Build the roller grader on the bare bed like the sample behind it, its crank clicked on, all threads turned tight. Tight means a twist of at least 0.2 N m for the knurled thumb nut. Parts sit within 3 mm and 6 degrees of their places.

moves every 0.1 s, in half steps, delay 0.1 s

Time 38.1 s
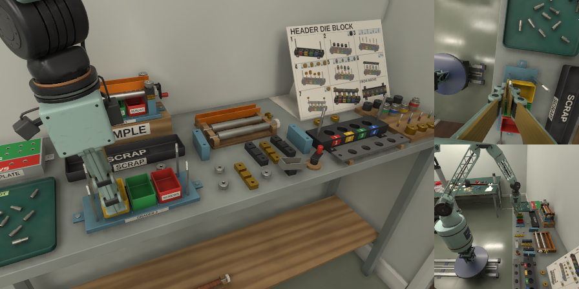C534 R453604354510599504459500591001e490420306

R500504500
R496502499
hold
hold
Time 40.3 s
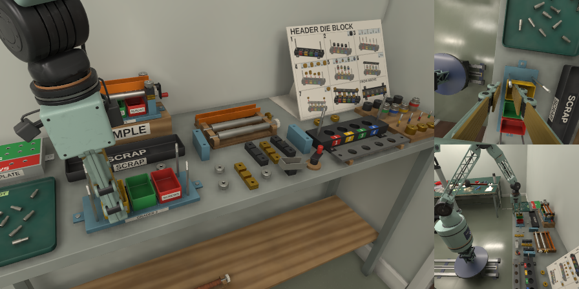C534 R453605355510599504459500591034e489420307

R503410502500498500500
R507400511498492499500
R519410525496482499500
R530432546496470499500
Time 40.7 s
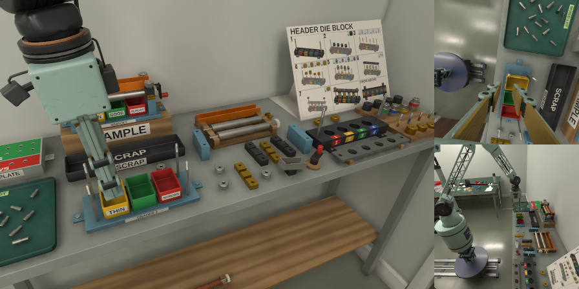C534 R453587356509599505456500590034e497410300

R542466569493456499500
R552490579493446499500
R558508589494442501500
R556514587496442502500
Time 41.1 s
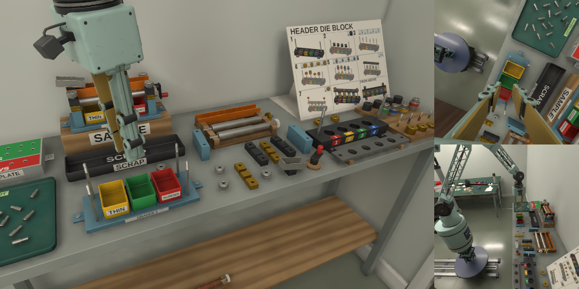C534 R462578369507600503430503572034e507408304

R558516589496442502500
R558520589496442502500
R559518590499442502500
R558516589500442503500
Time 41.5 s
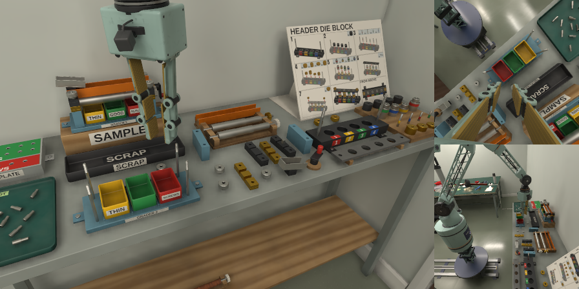C534 R474581388504600500406504534034e514413317

R556516584500442503500
R555516582500444503500
R549516577500450503500
R539518561502460501500
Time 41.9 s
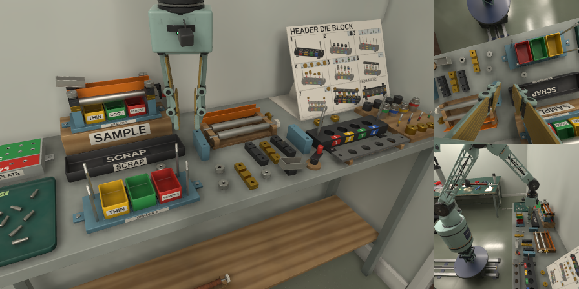C534 R486584407501600499400501491034e522420329

R527522544504470501500
R515522522504484501500
R507520508
hold
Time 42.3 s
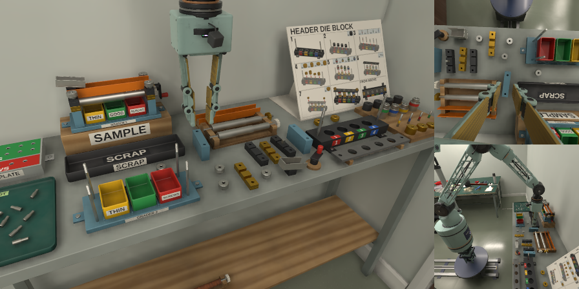C534 R493588418500600499405499468034e526425337

hold
R500498500501500498500
hold
hold
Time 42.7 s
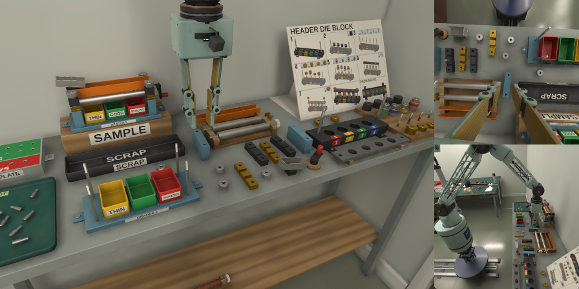C534 R493590418500600500405500468034e526426337

R498520499
R498540499
R497550500
R498544499
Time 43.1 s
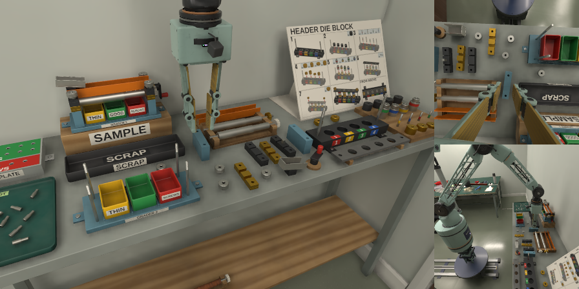C534 R493594418500600500405500468034e525428339

R500532500
R500522500
R500510500
hold
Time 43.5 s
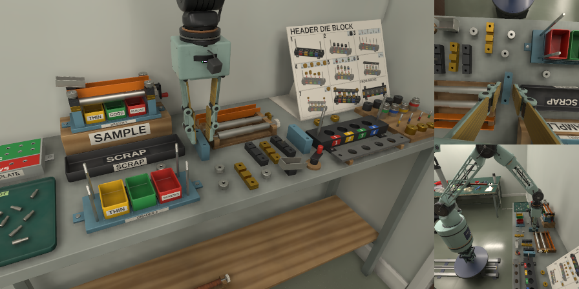C534 R492602418500600499405500468034e523432342

R500500500
hold
R500500500500500500478
hold
hold
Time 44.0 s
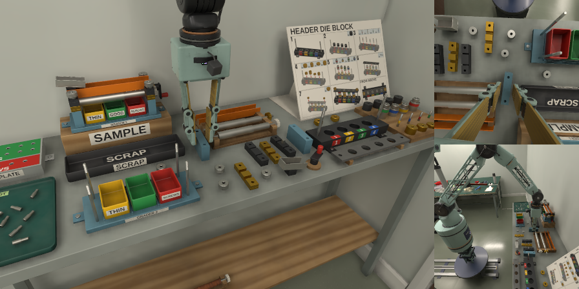C534 R492602418500600500405500468034e523432342

hold
hold
hold
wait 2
R498472496
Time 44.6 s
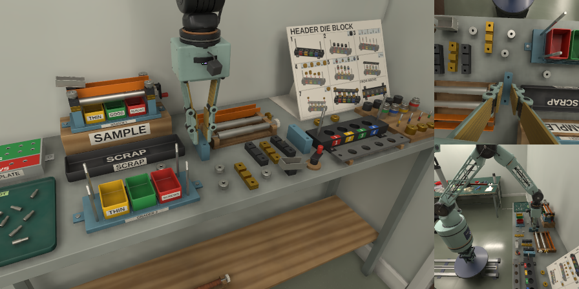C534 R492602418500600500405500468021e523432342

R496446486
R491428460500496500500
R485430435500494500500
R481428417498494499500
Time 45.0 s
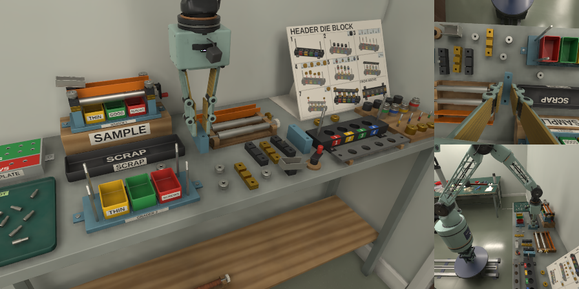C534 R491593414500600500406500466021e524425336

R479428410496494499500
R478434411496494499500
R481436417496494499500
R484446429
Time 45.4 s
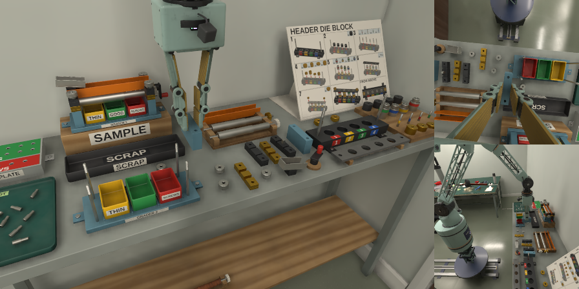C534 R487578395500600502407501462021e525410318

R487458442494496501500
R489480456
R493498467496498499500
R494514482
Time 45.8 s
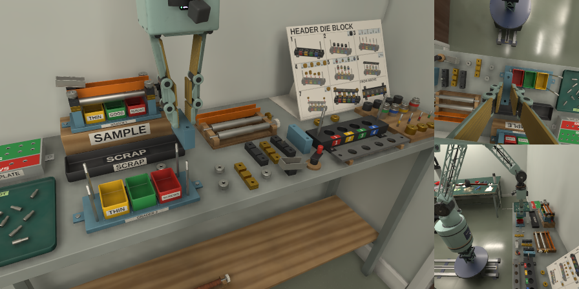C534 R484569381500600501409500460021e526402307

R498518493
R500514500
hold
hold
